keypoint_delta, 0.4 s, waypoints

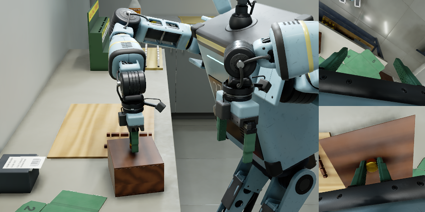R -78 644 1294, 0 100 0, 21 0 -98, 26. L 173 477 960, 0 100 0, 36 0 -93, 110. Base. Camera 761, 0 37 93, 100 0 0

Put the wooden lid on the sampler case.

R500501500496500517504499483 L500500500 B500500500
